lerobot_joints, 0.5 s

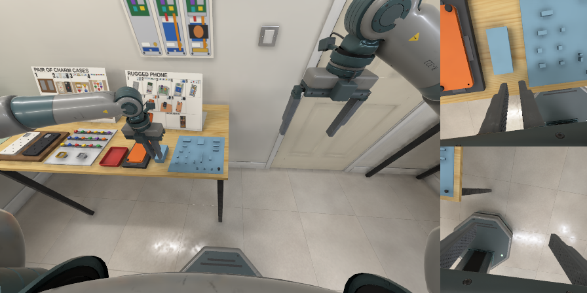R joints 91 46 -59 123 -71 115 -98, 467 -234 1088, 0 0 -100, 0 -100 0, 128. L joints 92 57 -98 121 -92 85 -115, 509 296 882, 0 1 -100, 1 -100 -1, 19. Torso joints 657. Base. Camera 134 4 1380, 66 3 -75, 5 -100 0
{"right_j1.pos": 91.1, "right_j2.pos": 45.8, "right_j3.pos": -59.4, "right_j4.pos": 122.9, "right_j5.pos": -71.1, "right_j6.pos": 115.3, "right_j7.pos": -98.4, "right_grip.pos": 100, "left_j1.pos": 92.2, "left_j2.pos": 57.0, "left_j3.pos": -97.9, "left_j4.pos": 121.3, "left_j5.pos": -92.4, "left_j6.pos": 84.6, "left_j7.pos": -115.2, "left_grip.pos": 15, "t1.pos": 656.8, "forward.pos": 0.0, "left.pos": 0.0, "turn_left.pos": 0.0}

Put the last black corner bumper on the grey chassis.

{"right_j1.pos": 91.0, "right_j2.pos": 45.9, "right_j3.pos": -59.5, "right_j4.pos": 123.1, "right_j5.pos": -71.2, "right_j6.pos": 115.2, "right_j7.pos": -98.4, "right_grip.pos": 100, "left_j1.pos": 90.7, "left_j2.pos": 39.8, "left_j3.pos": -97.3, "left_j4.pos": 121.5, "left_j5.pos": -93.2, "left_j6.pos": 84.0, "left_j7.pos": -97.8, "left_grip.pos": 15, "t1.pos": 657.8, "forward.pos": 0.0, "left.pos": 0.0, "turn_left.pos": 0.0}
